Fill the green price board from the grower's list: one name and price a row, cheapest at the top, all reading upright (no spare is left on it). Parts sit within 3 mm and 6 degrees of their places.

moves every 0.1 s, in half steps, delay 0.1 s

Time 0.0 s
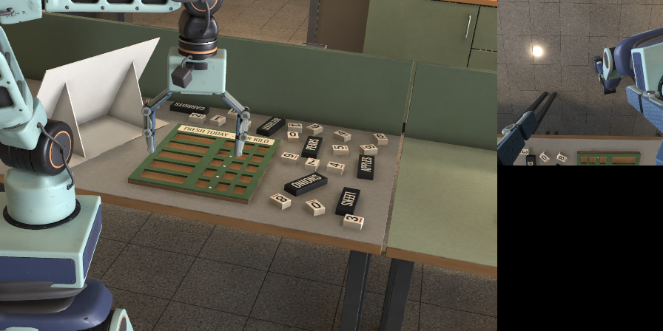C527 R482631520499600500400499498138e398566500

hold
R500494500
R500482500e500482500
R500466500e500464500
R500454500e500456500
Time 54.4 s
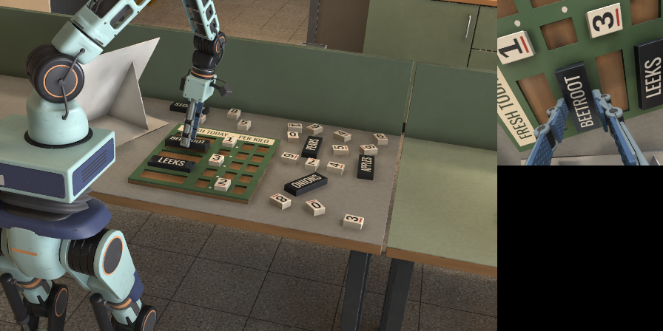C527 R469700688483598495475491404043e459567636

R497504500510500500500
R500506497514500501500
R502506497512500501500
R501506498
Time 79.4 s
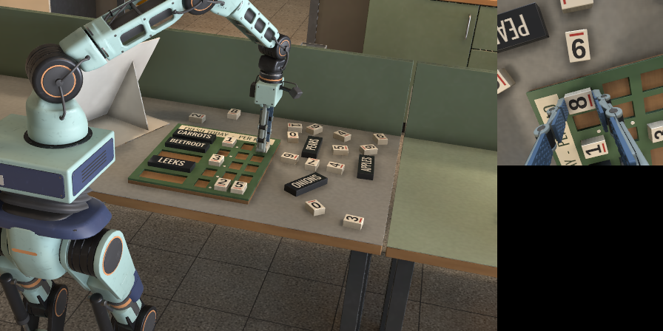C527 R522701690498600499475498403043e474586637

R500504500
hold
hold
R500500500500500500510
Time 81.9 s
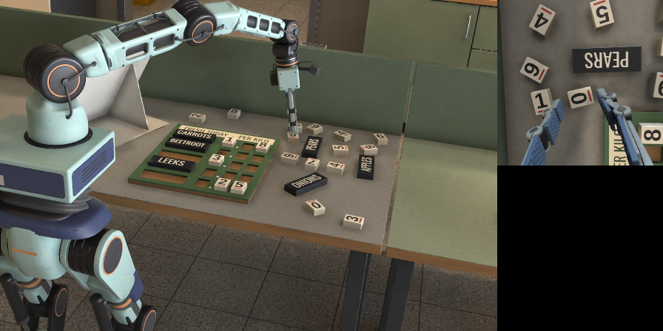C527 R544698717517598500499500400058e472609656

R501522498
R501528498
R500524500
R500518500
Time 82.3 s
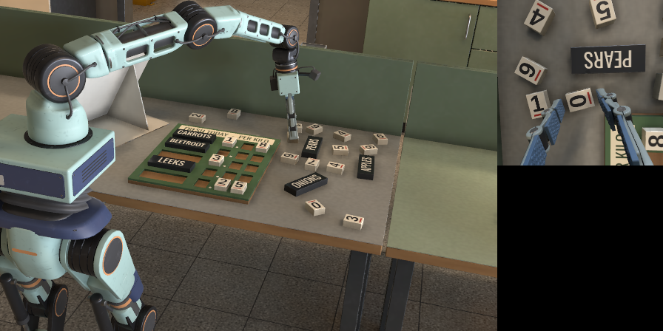C527 R544701716517598500499500400058e472611656

R500510500
hold
hold
hold
R500500500500500500460
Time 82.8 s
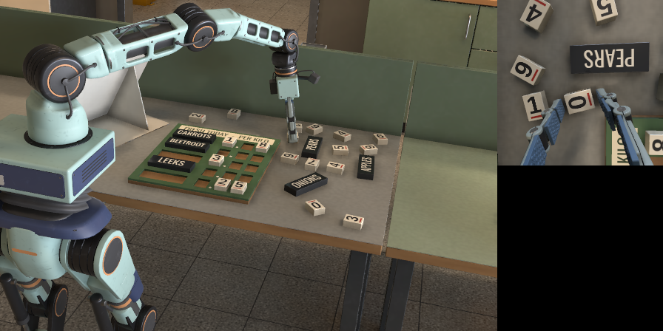C527 R544704716517598500499500400058e472613656

R500500500500500500460
R500500500500500500460
R500500500500500500460
R500500500500500500490
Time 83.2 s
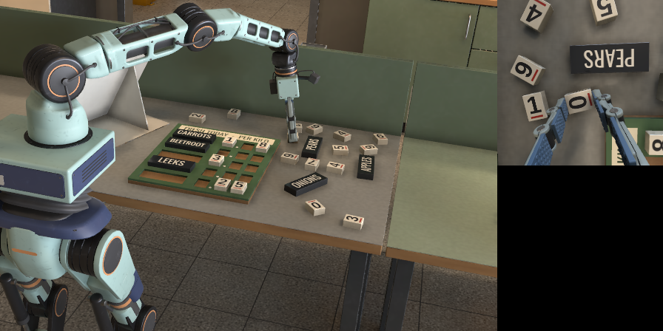C527 R544704716517598500499500400043e472613656

R500500500500500500490
R500492500500500500490
R500476500
R496464492
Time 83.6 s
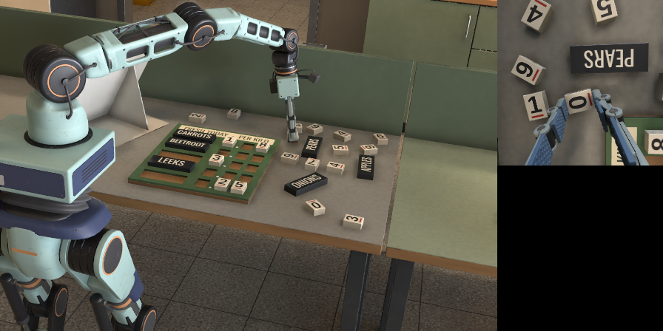C527 R544703716517598500499500400043e472612656

R487462475
R475466451499502502500
R463470429499506504500
R457476415498510506500
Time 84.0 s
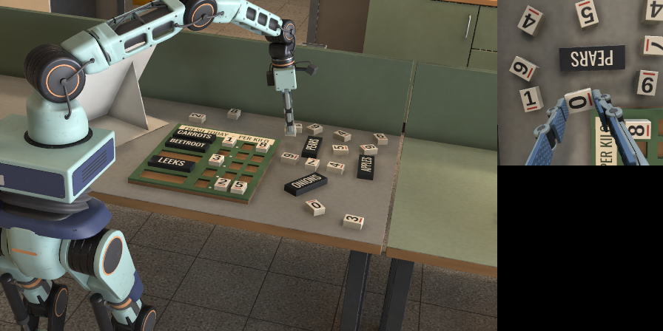C527 R540695709518598499498500400043e472599651

R454484408497510508500
R454488405494512508500
R458490406494512508500
R458494406497510508500
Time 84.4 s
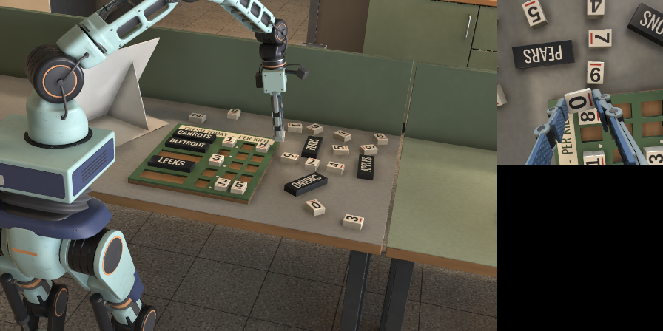C527 R531691688514599496490498401043e469579638

R459496401497510508500
R460496404495510506500
R456496406495512506500
R454496408497512508500
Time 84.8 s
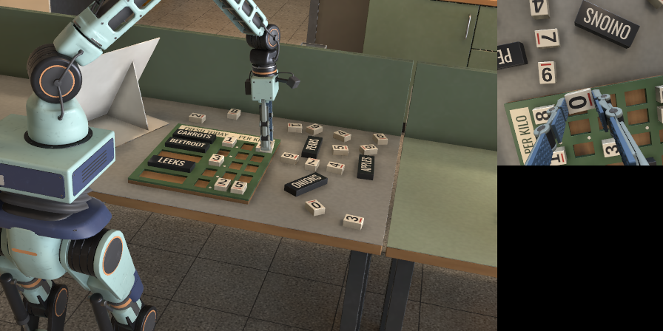C527 R523691670510599494483495402043e464567628

R453498409497510508500
R453504419498508506500
R461512435498504503500
R473520457498502503500
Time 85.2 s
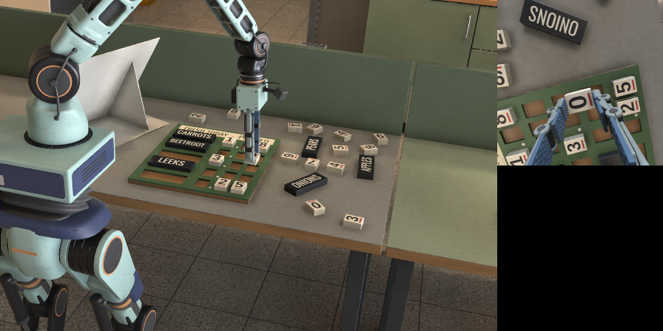C527 R511691648505600492475493403043e459559618

R486526479
R496524492
hold
hold
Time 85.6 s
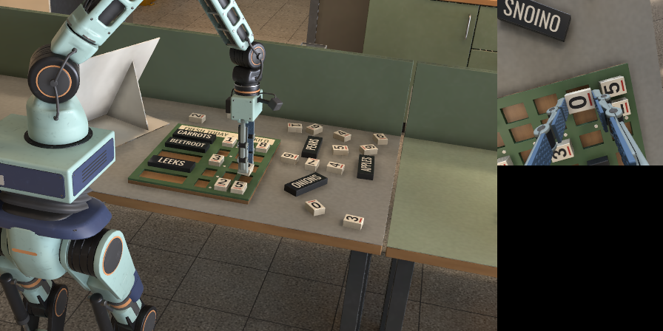C527 R509695644504600491475492403043e459559617

hold
hold
R500512500
R500522500501498498500
R500522500
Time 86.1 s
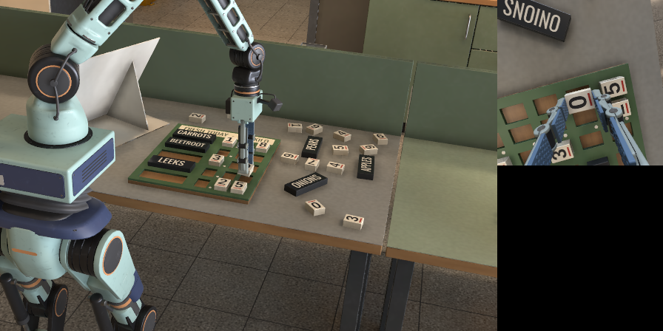C527 R509696644504600491475492403043e460560617

R500514500
R503506502
R503504502501500496500
R500506500505500486500
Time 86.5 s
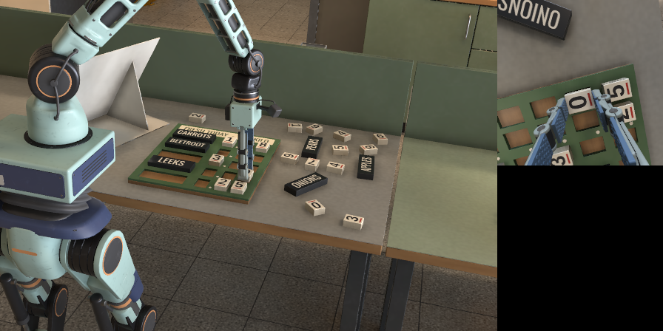C527 R509700644505600491476493403043e461562618

R497506498507500480500
R497504498506500485500
R498506499503500492500
R498504499
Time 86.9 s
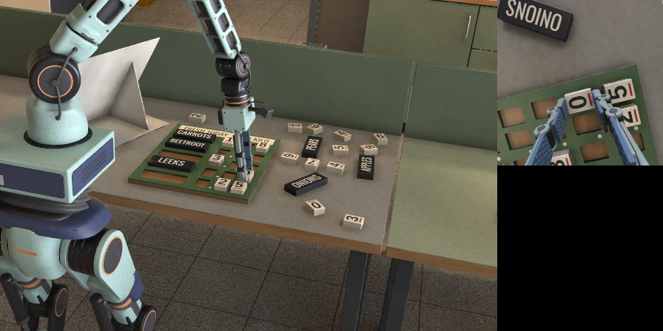C527 R508701644516599496475500403043e457559621

hold
hold
R500500500500500500510
R500500500500500500506
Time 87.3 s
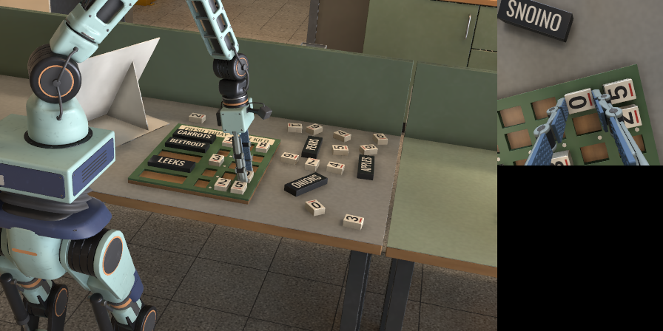C527 R508702644517598496475501403043e457558621

hold
hold
R500492500
R500478500
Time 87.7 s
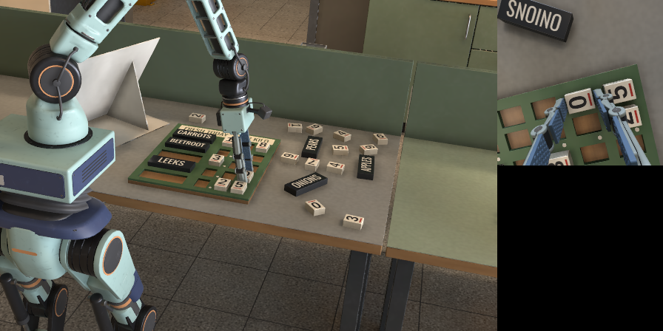C527 R508701644517598496475501403049e457558621

R509468502500500500497
R524464508
R550468517500502500500
R573476526500504500500
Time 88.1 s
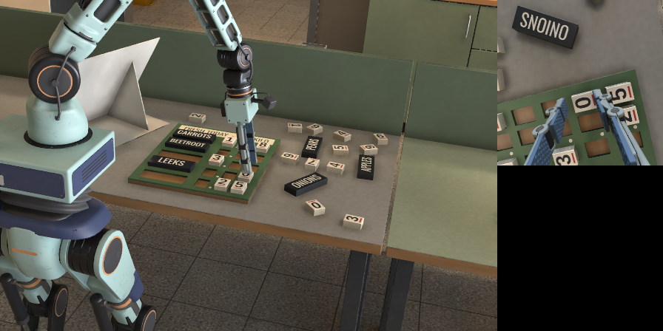C527 R511695645517598496475501403046e455556618

R587486531499504502500
R593490536500504500500
R594494538500506500500
R594498541500506497500
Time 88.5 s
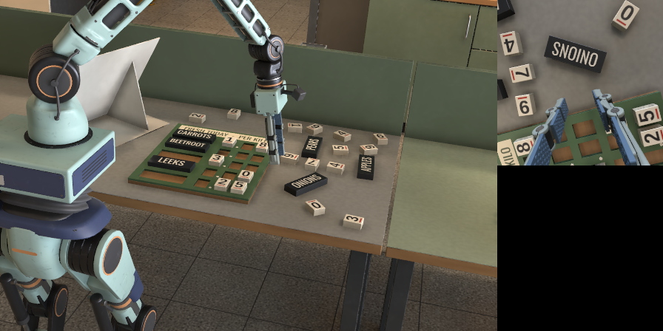C527 R531691652516599495472500404046e463563619

R593500543500506497500
R591500542501504498500
R593502540501504498500
R594506538500504497500
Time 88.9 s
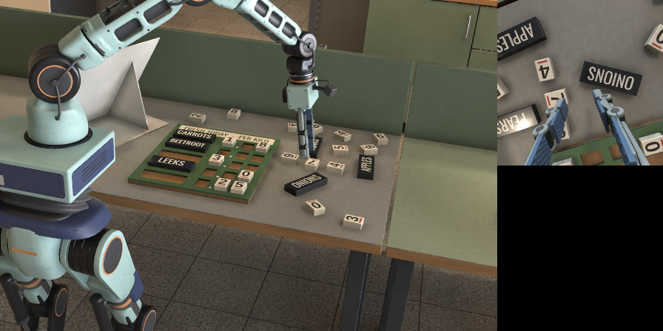C527 R552691661515599494468499405046e474578625

R586512535500504497500
R571518529
R550522517
R527526511
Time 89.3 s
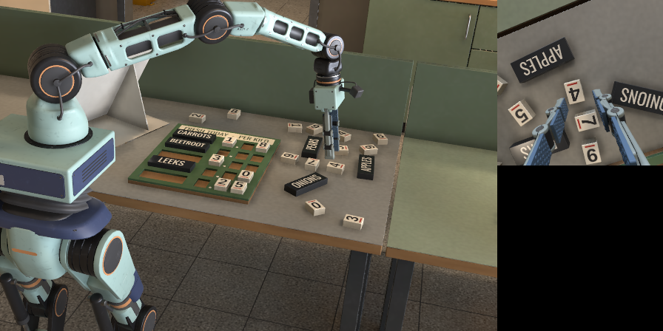C527 R568694668515599493465499406046e482600632

R510522503
R504510501
hold
hold
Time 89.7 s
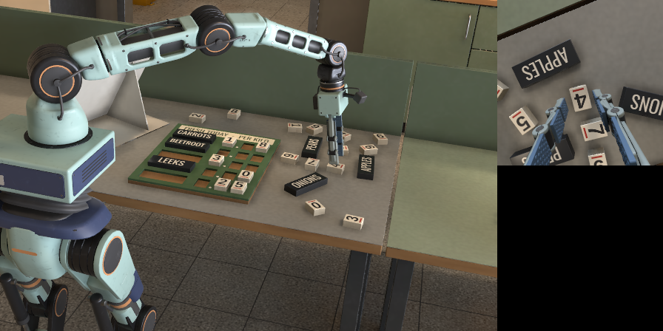C527 R571698669516599494466499406046e484608634

R500512500
R500522500
R500528500
R500524500
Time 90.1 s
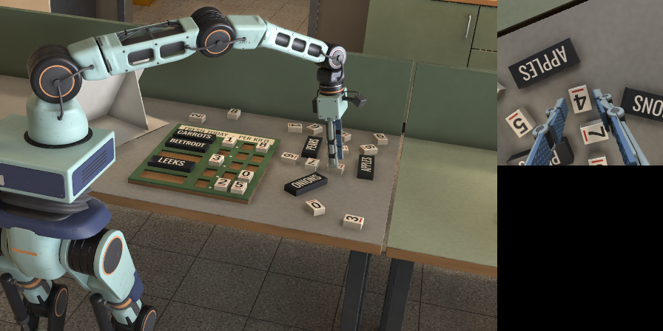C527 R571701669516598494466500406046e484609634

R500518500
R500510500500500500460
R500504500500500500460
R500502500500500500460
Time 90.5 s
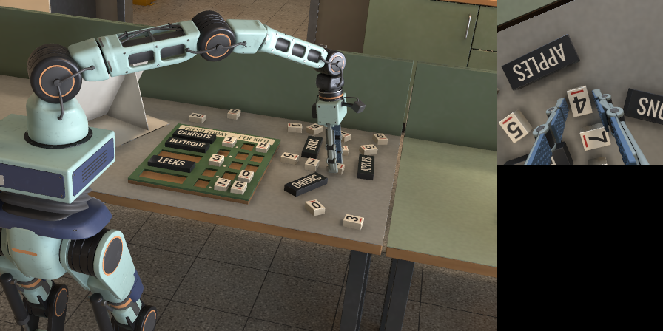C527 R571704669516598494466500406045e484611634

R500500500500500500464
hold
hold
R500498500
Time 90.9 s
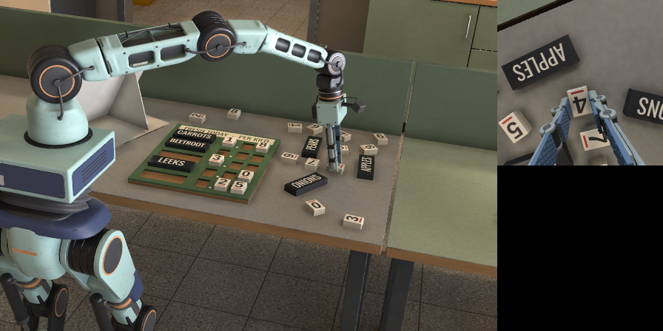C527 R571704669516598494466500406031e484611634

R500484500
R496470499
R479462494500502500500
R460462487500508500500
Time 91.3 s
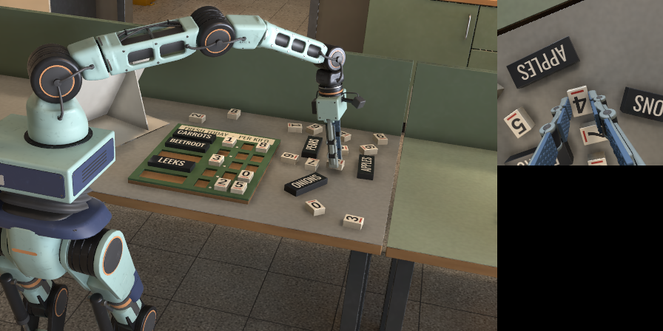C527 R570700669516598494465500406031e484608634

R434464475500524503500
R413470466499540504500
R402476464498552506500
R401482462498556509500
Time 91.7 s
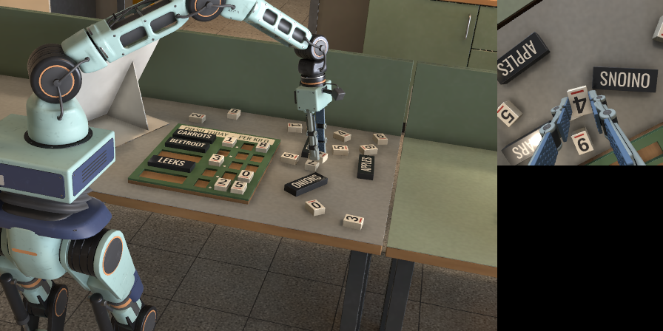C527 R557694664515599491450500413031e478588630

R400488460498558509500
R401494458498556509500
R403496456498556509500
R404500455500556510500
